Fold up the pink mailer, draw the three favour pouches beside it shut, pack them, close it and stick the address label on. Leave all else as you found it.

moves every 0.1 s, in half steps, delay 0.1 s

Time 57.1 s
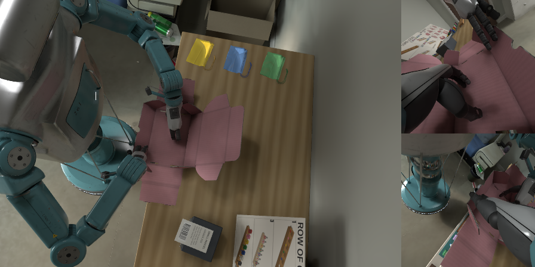C572 R464766297496593464510536593030t556604574i528643595m504654602e424728237 L494775344501600499478501597066t513495624i521414626m504414625e459737432

R510452477i499500501 Lt503489500i500502500
R515424466
R517410462500502500500 Lt503491500i500501500
R517422459507506500500 Lt503493500m500500501
R518456458518514497500 Lt503495500i501500500
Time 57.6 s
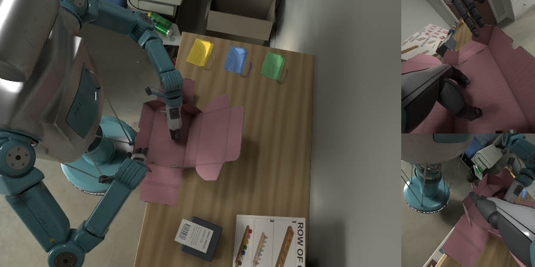C572 R466752291497593464510536593029t556604574i526643597m504654602e427722233 L494775344501600499478501597064t513494624i521414625m504416625e459737432

R518492458525520493500 Lt502496501m500499501
R518514464530524493500 Li500499501
R519520468530524493500 Lt502496501
R518522471530524493500 Li500498500m500498500
R518522474529522495500 Lt502497500
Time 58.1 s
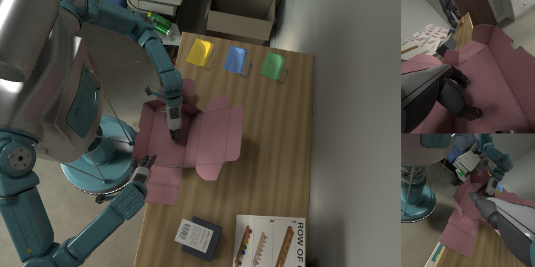C572 R470748282497599486528514595029t556604574i526643597m504653602e413716224 L494775344501600499478501597064t513494624i521414626m504416625e459737432

R518520481529522498500
R518514491530522503500
R519512498529522505500
R518508504528522511500
R517506512528520514500
